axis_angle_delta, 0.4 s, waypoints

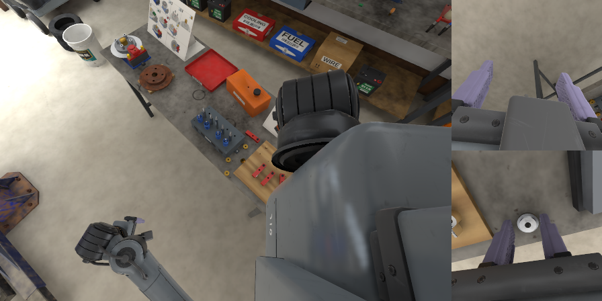R -127 -118 22, 0 0 -100, -69 73 0, 38. L 463 -8 302, 0 0 -100, 0 -100 0, 94. Base. Head -85 68. Camera 165 -57 1021, 3 -37 -93, -100 -9 0

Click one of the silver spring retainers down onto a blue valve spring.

right position: 0.0 0.1 -0.4
